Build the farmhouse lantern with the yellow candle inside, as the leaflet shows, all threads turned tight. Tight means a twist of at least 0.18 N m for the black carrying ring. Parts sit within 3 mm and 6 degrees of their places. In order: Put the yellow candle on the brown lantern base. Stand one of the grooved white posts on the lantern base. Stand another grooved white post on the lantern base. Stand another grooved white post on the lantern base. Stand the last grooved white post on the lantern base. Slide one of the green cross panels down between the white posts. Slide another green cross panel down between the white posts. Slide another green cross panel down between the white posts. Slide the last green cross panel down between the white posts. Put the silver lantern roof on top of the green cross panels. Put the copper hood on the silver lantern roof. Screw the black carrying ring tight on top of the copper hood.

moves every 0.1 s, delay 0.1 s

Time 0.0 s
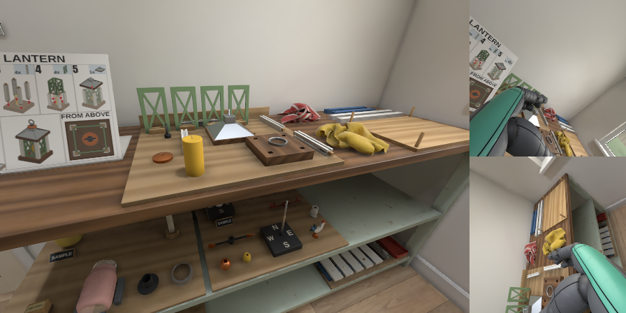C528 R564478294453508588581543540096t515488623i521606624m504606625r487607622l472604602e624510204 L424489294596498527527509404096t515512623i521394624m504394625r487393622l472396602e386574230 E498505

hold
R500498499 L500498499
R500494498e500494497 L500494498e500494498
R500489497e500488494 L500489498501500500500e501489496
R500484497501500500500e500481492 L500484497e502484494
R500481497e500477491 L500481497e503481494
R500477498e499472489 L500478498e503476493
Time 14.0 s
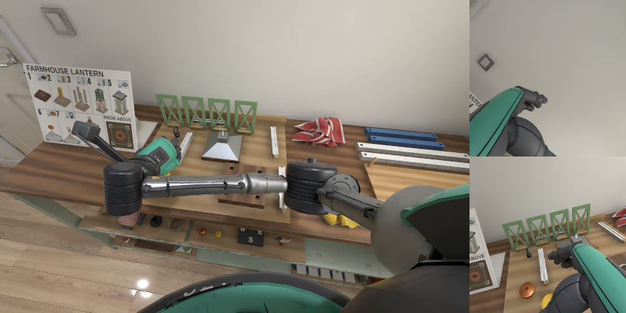C550 R445593329443571542560500580096t515488623i521606624m504606625r487607622l472604602e538580299 L401493321589498546546509412096t515512623i521394624m504394625r487393622l472396602e387571237 E485549

Rm500497500
Ri498500500m500480498r500487501l500497502
Ri496500500m500452483r500460494l502476507
Ri495500500m502443459r502438468l506444494
Ri496500500m502459454r503448451l507438465
Rm502483466r502474452l505460454
Rr501495472l502489463
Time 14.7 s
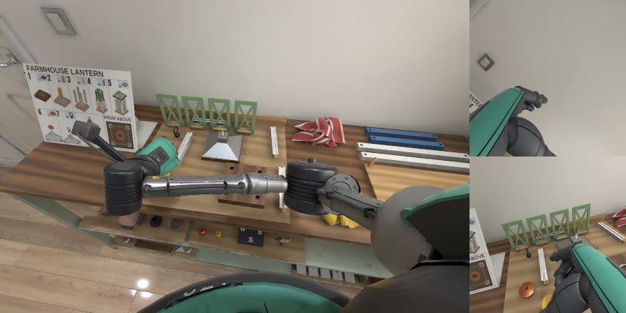C550 R445593329443571542560500580073t515488623i516605624m506547589r489545594l477550598e538580299 L401493321589498546546509412096t515512623i521394624m504394625r487393622l472396602e387571237 E485549

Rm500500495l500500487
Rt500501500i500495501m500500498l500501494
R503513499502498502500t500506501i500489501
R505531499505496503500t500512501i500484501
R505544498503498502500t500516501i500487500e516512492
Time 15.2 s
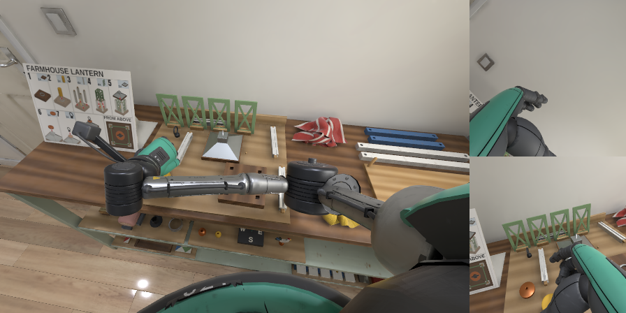C550 R445594329442570542559500581067t515490623i515600625m506544574r490540566l478539560e540581299 L401493321589498546546509412096t515512623i521394624m504394625r487393622l472396602e387571237 E485549

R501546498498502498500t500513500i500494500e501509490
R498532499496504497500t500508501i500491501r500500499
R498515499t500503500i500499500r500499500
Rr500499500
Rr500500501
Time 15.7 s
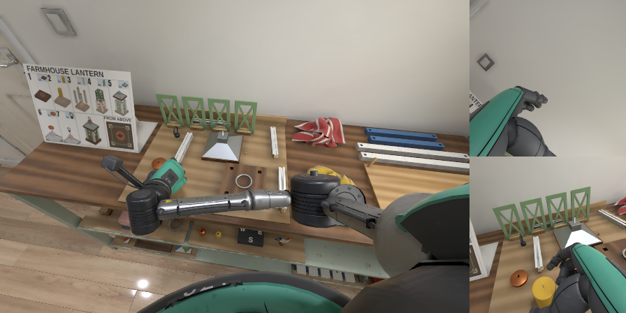C550 R446612328444571543560499580042t515506625i516584626m506543574r490540566l478539560e542585295 L401493321589498546546509412096t515512623i521394624m504394625r487393622l472396602e387571237 E485549

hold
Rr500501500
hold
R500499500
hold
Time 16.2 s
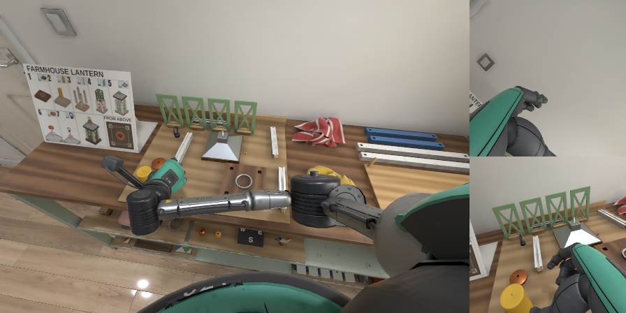C550 R446612328444571543560500580043t515507624i515587625m506543574r490540566l478539559e541585295 L401493321589498546546509412096t515512623i521394624m504394625r487393622l472396602e387571237 E485549

hold
R479495506500490501500
R459492513500480502500
R451496517500475501500e488484513
R457504515500477498500e488484512
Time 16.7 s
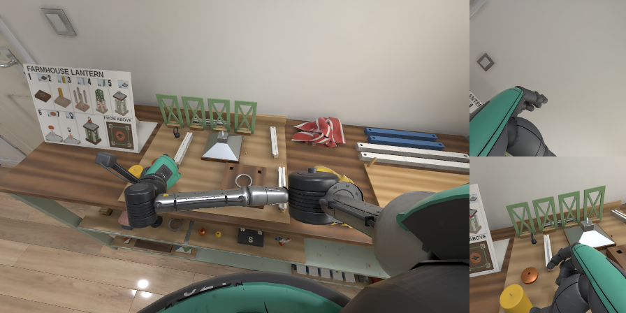C550 R438610331438570535549500587044t515507624i515587625m506543574r490540566l478539559e539583297 L401493321589498546546509412096t515512623i521394624m504394625r487393622l472396602e387571237 E485549

R474505510500485498500
hold
hold
hold
R498508500
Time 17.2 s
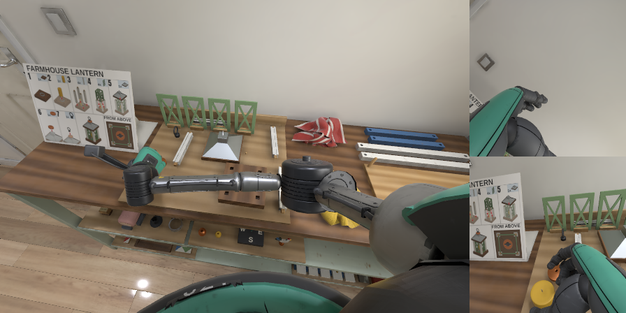C550 R426612334433571521529499596044t515507624i515587625m506543574r490540566l478539559e536579300 L401493321589498546546509412096t515512623i521394624m504394625r487393622l472396602e387571237 E485549

R495517501
R494523501
R496521501
R498516500
R500511500
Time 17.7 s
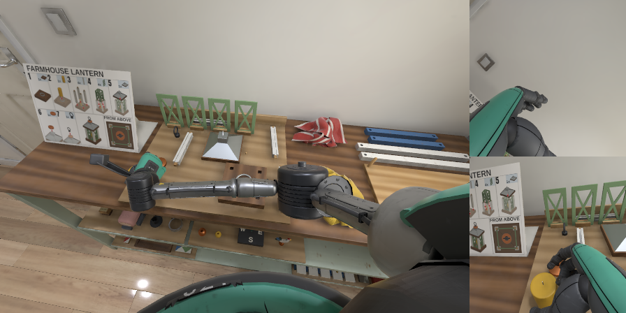C550 R425619334433571521529499596044t515507624i515587625m506543574r490540566l478539559e534581297 L401493321589498546546509412096t515512623i521394624m504394625r487393622l472396602e387571237 E485549

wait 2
R500500500
hold
Rt500502500i500496500
Rt500505500i500494500
Ri500494500
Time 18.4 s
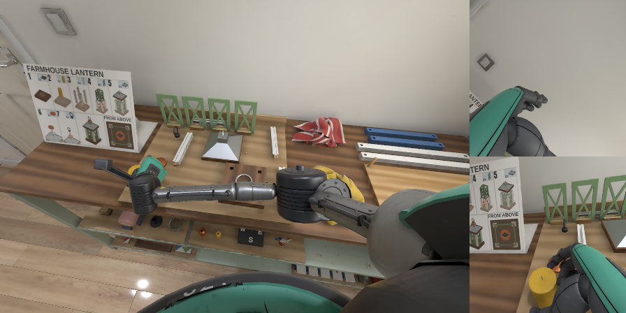C550 R424623335433571521529499596043t515507624i516586625m506543574r490540566l478539559e534582296 L401493321589498546546509412096t515512623i521394624m504394625r487393622l472396602e387571237 E485549

Rt500504500i500494500
Rt500504500i500495500
Ri500495500
Rt500503500i500496500
Rt500504500i500496500
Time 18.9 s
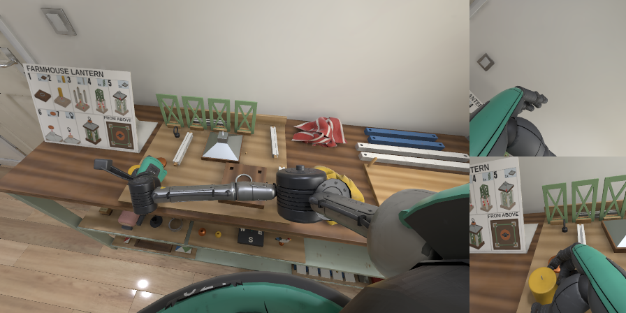C550 R424623335433571521529499596032t515513624i516577625m506543574r490540566l478539559e534582296 L401493321589498546546509412096t515512623i521394624m504394625r487393622l472396602e387571237 E485549

Rt500504500i500496500
Rt500504500i500496500
Rt500504500i500501500
Ri500497500
Rt500510498i500490498m500500497r500500497l501500498
Rt501516497i502483496
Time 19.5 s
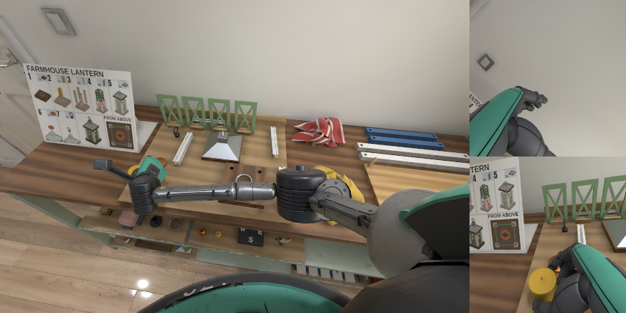C550 R424623335433571521529499596026t515518625i515575625m506543574r490540566l478539559e534582296 L401493321589498546546509412096t515512623i521394624m504394625r487393622l472396602e387571237 E485549

R500497500t501516497i502483496m500500497r500500497l501501497
R501485500497499499500t501518497i502483497m500500497r500500497e502493508
R504471502492499498500m500500497r500500497l501500498e504488513
R514456505485499496500m500500497r500500497l500500498e510484518
R524448507479499495500i502483496m500500497r500500497l500500498e515482520
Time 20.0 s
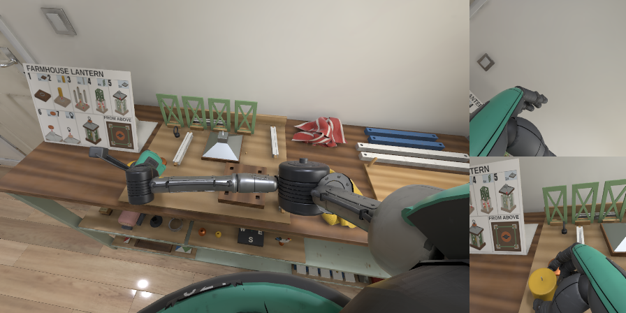C550 R426615335434574515529506596024t515519624i515573625m506543569r490540561l479540556e535579299 L401493321589498546546509412096t515512623i521394624m504394625r487393622l472396602e387571237 E485549

R534447509477497495500e521481520
R541452509477496496500m500500497r500501497l500501498e525483518
R548457509479496497500e531486515
R552463508482496498500m500500497r500501498l500501498e534489511
R555468507486494500500e540492506
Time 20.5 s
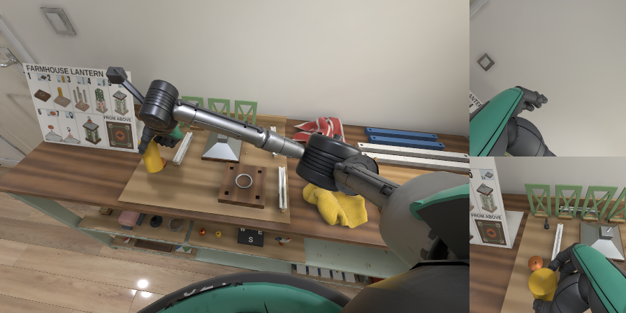C550 R445591338440578483526539588024t515519624i516573625m506543565r490541558l478541553e546571308 L401493321589498546546509412096t515512623i521394624m504394625r487393622l472396602e387571237 E485549

R557473506489493501500m500501498r500501499l500501498e545495501
R561479504493492503500e552498495
R562484503498492505500e558500488
R564492500505490507500t502517497r499501499e567502478
R564500498511488508500
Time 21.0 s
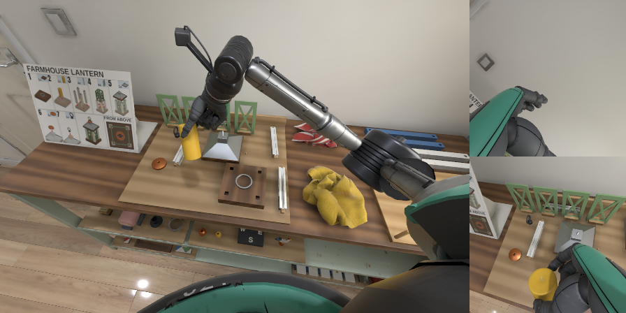C550 R475580340439572467513550586025t515519624i516573625m506544563r490542557l478542551e570569307 L401494321589498546546509412096t515512623i521394624m504394625r487393622l472396602e387571237 E485549

R560510495516487509500
R553517493520487510500
R545527490523487509500
R537535490524488508500
R527545491520490506500
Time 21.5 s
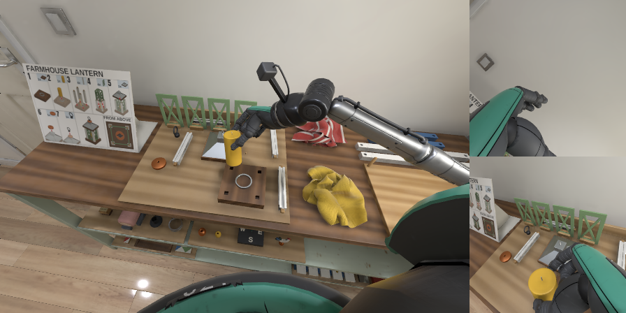C550 R504590337434572479484515598025t515519624i516573625m506544563r490543556l478542551e612562278 L401493321589498546546509412096t515512623i521394624m504394625r487393622l472396602e387571237 E485549

R519552492515492505500
R511546495508496503500
R505532498
R501515500
hold
